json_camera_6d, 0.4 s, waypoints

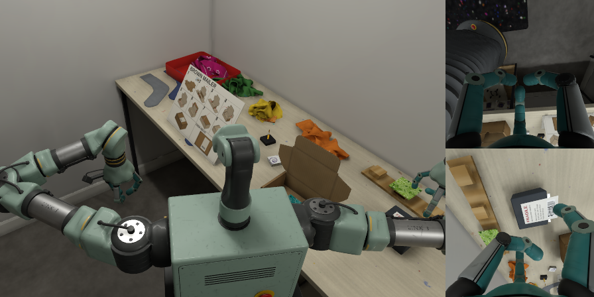R 662 163 1071, -3 77 64, -99 -11 8, 94, tips 0 28 102, 59 35 147, -59 34 147. L -316 152 1087, -3 77 63, -86 -34 37, 14, tips 0 15 133, 13 -7 132, -13 -7 132. Base. Camera 984, 3 -77 -63
{"right": {"position": [0.662, 0.163, 1.071], "rotation": [-0.134, 0.627, -0.768, -0.990, -0.110, 0.083], "gripper": 0.094, "thumb": [0.000, 0.028, 0.102], "index": [0.059, 0.035, 0.147], "middle": [-0.059, 0.034, 0.147]}, "left": {"position": [-0.316, 0.152, 1.087], "rotation": [-0.503, 0.538, -0.677, -0.864, -0.338, 0.373], "gripper": 0.014, "thumb": [0.000, 0.015, 0.133], "index": [0.013, -0.007, 0.132], "middle": [-0.013, -0.007, 0.132]}, "base": [0.000, 0.000, 0.000]}

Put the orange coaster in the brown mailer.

{"right": {"position": [0.663, 0.164, 1.071], "rotation": [-0.135, 0.626, -0.768, -0.990, -0.110, 0.084], "gripper": 0.094, "thumb": [0.000, 0.027, 0.099], "index": [0.060, 0.035, 0.147], "middle": [-0.060, 0.034, 0.146]}, "left": {"position": [-0.315, 0.152, 1.086], "rotation": [-0.503, 0.538, -0.676, -0.864, -0.339, 0.373], "gripper": 0.014, "thumb": [0.000, 0.015, 0.132], "index": [0.013, -0.007, 0.133], "middle": [-0.014, -0.007, 0.133]}, "base": [0.093, 0.050, 0.026]}
